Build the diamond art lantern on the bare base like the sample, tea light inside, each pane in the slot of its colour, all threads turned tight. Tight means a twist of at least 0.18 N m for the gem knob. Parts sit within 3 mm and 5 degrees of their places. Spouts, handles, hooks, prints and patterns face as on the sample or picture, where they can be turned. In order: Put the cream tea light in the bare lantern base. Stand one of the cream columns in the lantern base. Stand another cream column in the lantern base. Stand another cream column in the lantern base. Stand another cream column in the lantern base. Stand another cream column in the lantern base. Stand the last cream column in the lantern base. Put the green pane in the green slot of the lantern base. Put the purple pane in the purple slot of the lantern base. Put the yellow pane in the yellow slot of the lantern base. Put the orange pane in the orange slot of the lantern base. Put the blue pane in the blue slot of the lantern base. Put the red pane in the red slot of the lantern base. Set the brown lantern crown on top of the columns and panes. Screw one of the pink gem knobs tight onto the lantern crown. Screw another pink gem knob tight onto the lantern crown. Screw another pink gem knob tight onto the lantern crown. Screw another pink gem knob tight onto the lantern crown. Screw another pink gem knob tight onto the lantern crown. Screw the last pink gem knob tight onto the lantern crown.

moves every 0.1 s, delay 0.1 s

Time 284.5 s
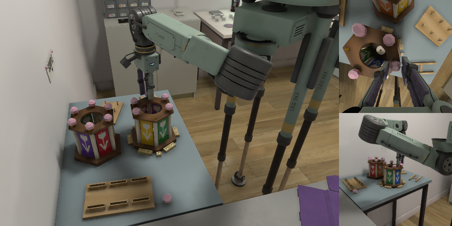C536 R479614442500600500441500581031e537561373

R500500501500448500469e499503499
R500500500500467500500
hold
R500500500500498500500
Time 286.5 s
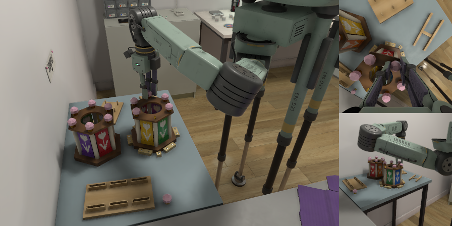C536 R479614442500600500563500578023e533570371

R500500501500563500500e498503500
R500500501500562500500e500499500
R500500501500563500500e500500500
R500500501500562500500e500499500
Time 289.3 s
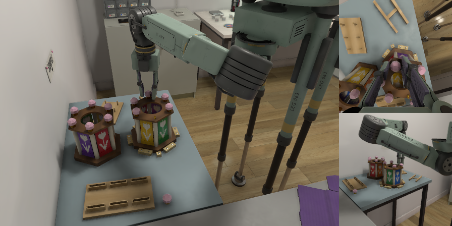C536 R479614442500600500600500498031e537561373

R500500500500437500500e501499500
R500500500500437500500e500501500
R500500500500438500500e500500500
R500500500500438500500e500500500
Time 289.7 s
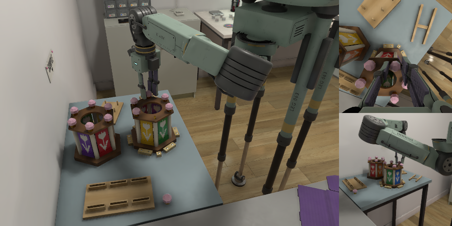C536 R479614442500600500564500576031e537561373

R500500500500437500500e500499500
R500500500500438500500e500500500
R500500500500437500500e500500500
R501500500500437500500e501499500
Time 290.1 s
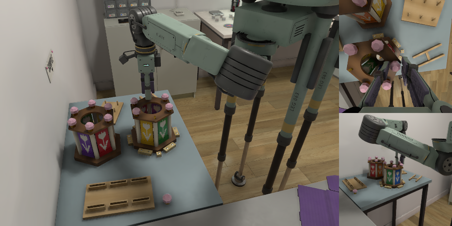C536 R479614442500600500480500598031e537561373

R501500500500439500500e500500500
R500500500500442500500e501498500
R500500500500450500469e499502500
R500500500500468500500
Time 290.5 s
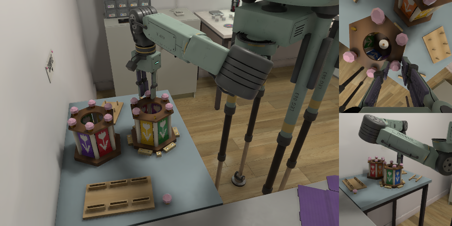C536 R479614442500600500413500550031e537561373

hold
R500500500500498500500
hold
hold
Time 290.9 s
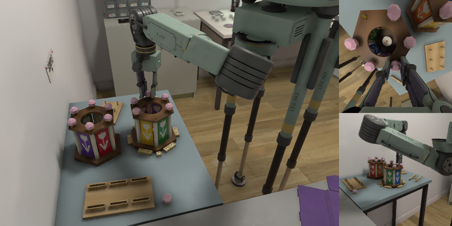C536 R479614442500600500405500532024e537561373

hold
hold
R500500500500503500500
R500500500500520500500e494513497
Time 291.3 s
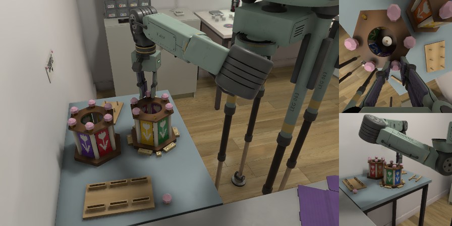C536 R479614442500600500406500533024e537561373

R500500500500541500500
R500500500500555500500
R500500500500559500500e492517498
R499500500500561500500e495510499
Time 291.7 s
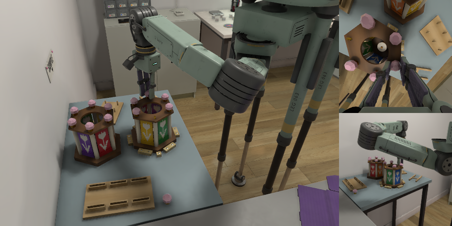C536 R479614442500600500440500580024e534568371

R499500500500563500500e499501500
R499500500500562500500e498502500
R499500500500562500500e500499500
R499500500500562500500e500498501
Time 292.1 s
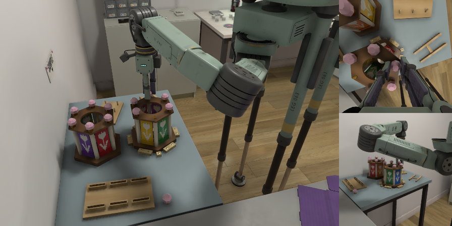C536 R479614442500600500524500597024e533571371

R499500501500563500500e499499501
R499500501500563500500e500497501
R499500501500562500500e498502500
R500500501500562500500e500500500
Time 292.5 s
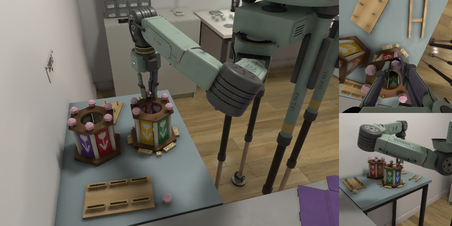C536 R479614442500600500590500543024e533570371

R500500501500563500500e499501500
R500500502500563500500e500499500
R500500502500563501500e502494501
R501500502500563500500e501497500
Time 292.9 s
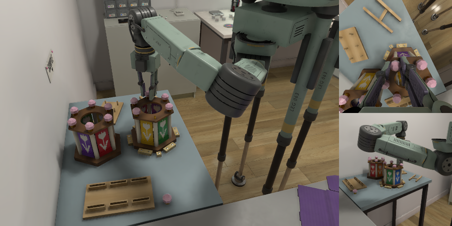C536 R479614442500600500590500456024e532571371

R501500501500562500500e501498500
R501500501500563500500e500500500
R501500501501562500500e500501500
R501500501500560500500e500500500
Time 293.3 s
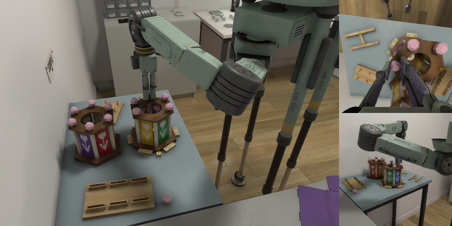C536 R479614442500600500524500403024e533570371

R501500501500552500510e501499500
R501500501500532500507
hold
hold
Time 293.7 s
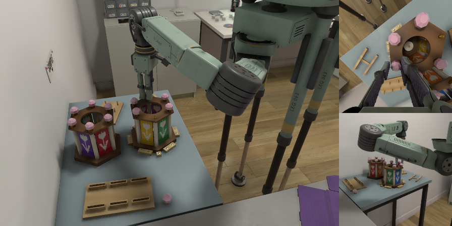C536 R479614442500600500464500407031e533570372

R500500499500496500500
R500500499500479500500
R500500500500459500500
R500500500501446500500e513472505
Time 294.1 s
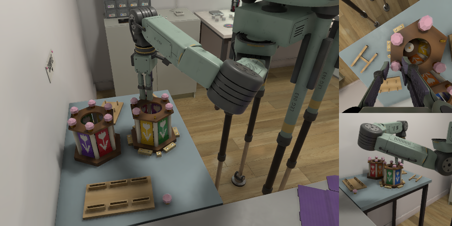C536 R479614442500600500482500402031e533569372

R500500500501440500500e510480504
R500500500500437500500e505490502
R500500500500437500500e500501500
R500499500500438500500e500500500
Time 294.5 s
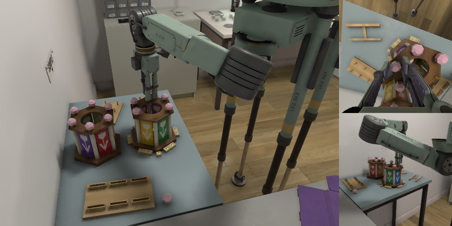C536 R479614442500600500562500421031e537561373

R500500500500437500500e500499500
R500500500500438500500e499502499
R500500500500437500500e501500499
R500500500500437500500e502498500
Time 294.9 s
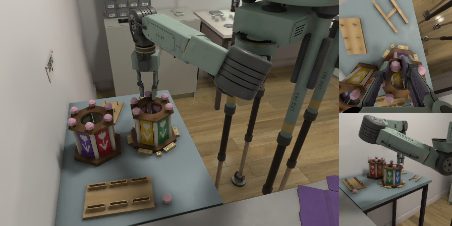C536 R479614442500600500600500498031e537561373

R500500499500437500500e500502499
R500500500500438500500e501499500
R500500500500439500500e501499500
R500500500500438500500e499503499
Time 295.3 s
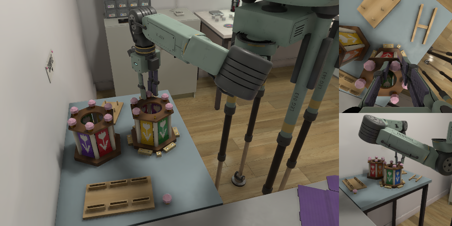C536 R479614442500600500564500577031e537561373

R500500500500437500500e501499500
R500500500500438500500e501499500
R500500500500437500500e499503499
R500500500500437500500e500499500
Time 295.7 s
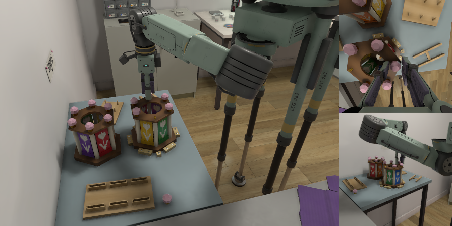C536 R479614442500600500481500598031e537561373

R500500500500438500500e500499500
R501500500500441500500e501499500
R500500500500448500469e498504499
R500500500500468500500
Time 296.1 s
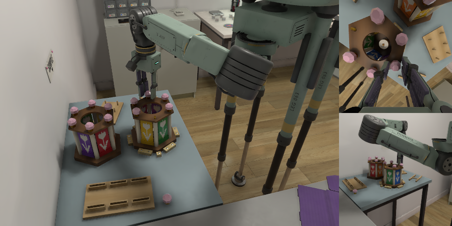C536 R479614442500600500414500550031e537561373

R500500500500487500500
hold
hold
hold
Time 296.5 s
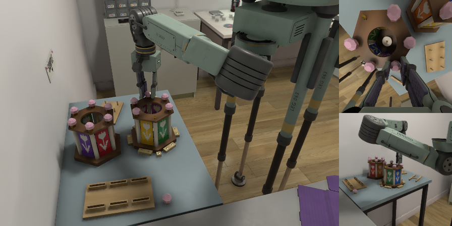C536 R479614442500600500405500532024e537561373

hold
hold
R500500500500512500500e496508499
R500500500500526499500
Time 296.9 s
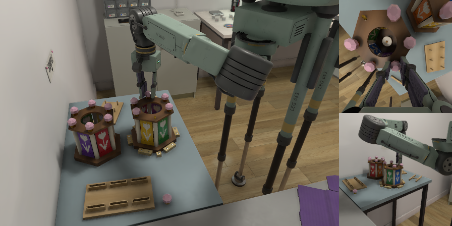C536 R479614442500600500406500534024e537561373

R500500500500542499500
R500500500500554500500
R500500500500562500500e493515498
R500500500500563500500e496506500
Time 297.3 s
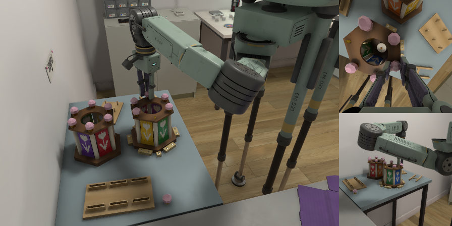C536 R479614442500600500445500583024e534569371

R500500500500563500500e498501501
R500500500500562500500e499500501
R500500500500562500500e498502501
R500500501500562500500e500497501
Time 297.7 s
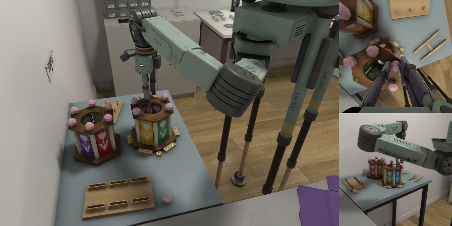C536 R479614442500600500531500595023e533571371

R500500501500562500500e498500501
R500500501500562500500e499499501
R500500501500563500500e499500501
R500500501500563500500e499499501
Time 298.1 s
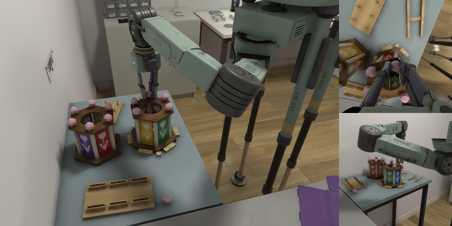C536 R479614442500600500593500536023e533571371

R500500501500562500500e501495501
R500500501500563500500e500497501
R500500501500562500500e500499500
R500500501500564500500e500499500
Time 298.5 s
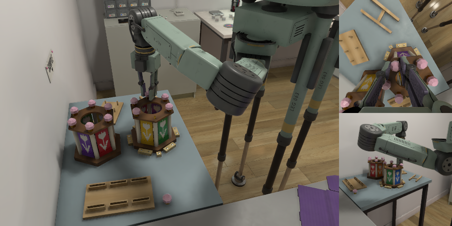C536 R479614442500600500587500451024e533570371

R501500501500562500500e499502500
R501500501500563500500e501499500
R501500501500563500500e499502500
R501500501500560500500e501498500
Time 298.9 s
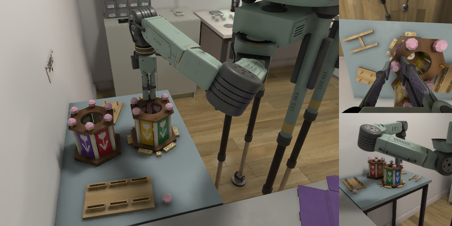C536 R479614442500600500517500401024e533570371

R501500501500543500500
R501500500500524500500e500501500
R501500500500511500500
hold
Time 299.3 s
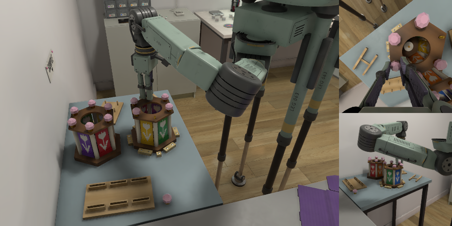C536 R479614442500600500465500406024e533570371

hold
R500500501500500500510
hold
R500500500
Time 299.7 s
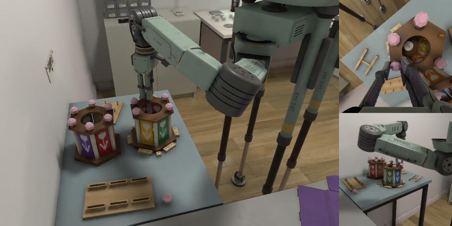C536 R479614442500600500463500407028e533571371

hold
R500499500
R500491500
R500482499500499500500
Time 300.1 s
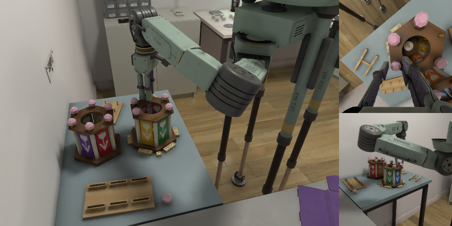C536 R479614442500600500463500407034e533571371

R501473494500495500500
R503471486500489500500
R506481469500477500500
R509495453500465499504
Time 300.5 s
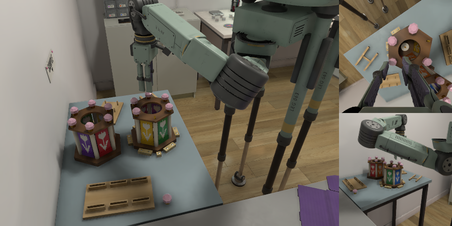C536 R480603438499600500474500403034e535566372

R511508442500454499500e555496486
R511514439500447500500e558495489
R511517442500443500500
R510518448500444500500
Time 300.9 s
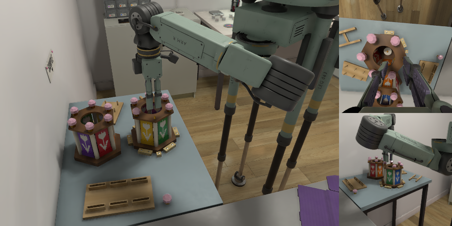C536 R485607415500600500540500409038e556564367

R510519449499444500500
R510518449499443500500
R509518451499444500500
R509519449499442500500e524506500
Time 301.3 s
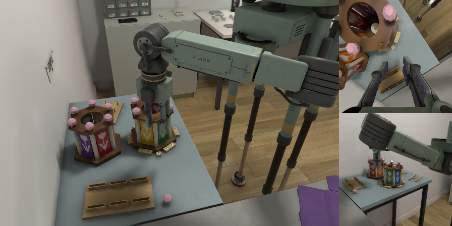C536 R489614393500600501594500467038e573563366

R510521449499444500500e520512498
R510524447500445500500e519508500
R509526452500452500500e515504501
R508526457499459500500
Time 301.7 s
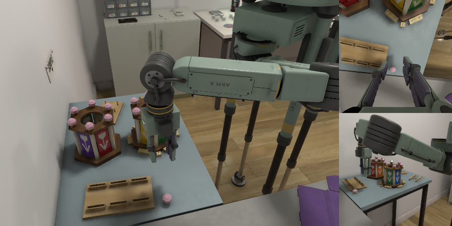C536 R493624372500600501590499544038e582566366

R506526466499469500500
R505526475499477500500
R503523486499485500500
R501518494499491500500
